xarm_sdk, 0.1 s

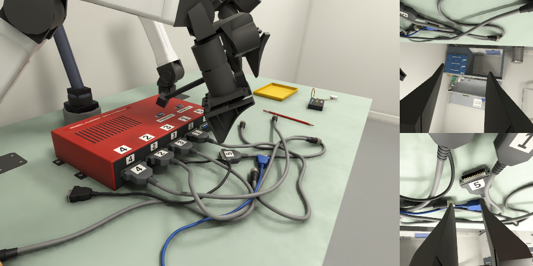R 418 56 73, 37 23 -90, -53 85 0, 34. L 362 296 153, 71 -32 -63, 42 91 2, 57. Camera 665 -405 334, -49 75 -44, 82 56 5
right.set_servo_cartesian([418.3, 55.8, 73.0, 180.0, 25.5, -148.2])
right.set_gripper_position(386)
left.set_servo_cartesian([362.0, 296.1, 152.8, 178.6, 51.2, 154.2])
left.set_gripper_position(642)

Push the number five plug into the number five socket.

right.set_servo_cartesian([435.8, 80.3, 67.7, 180.4, 27.0, -141.0])
left.set_servo_cartesian([362.1, 296.0, 153.0, 178.6, 51.2, 154.1])
left.set_gripper_position(636)
